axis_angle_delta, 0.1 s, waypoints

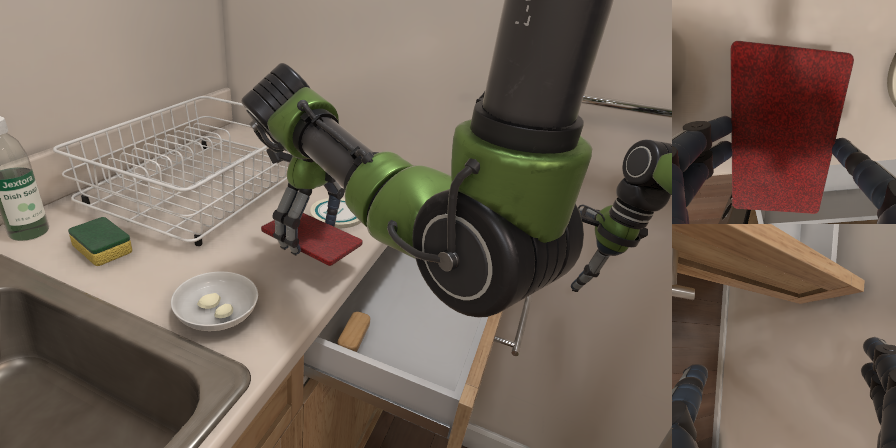R 388 -273 121, 60 -17 -78, 66 -43 61, 126, tips 0 -75 146, 12 74 147, -12 74 147. L 435 262 215, 1 1 -100, 55 -83 0, 82, tips 0 49 145, 12 -50 147, -12 -50 146. Camera -201 451 623, 81 -29 -51, -31 -95 5

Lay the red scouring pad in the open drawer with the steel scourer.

right position: 0.0 0.0 0.0; rotation: -0.15 0.78 0.61 0.7; thumb: 0.0 0.0 0.0; index: 0.0 0.0 0.0; middle: 0.0 0.0 0.0
left position: 0.0 0.0 0.0; gripper: 7.8; thumb: 0.0 -0.2 0.0; index: 0.0 0.2 0.0; middle: 0.0 0.2 0.0
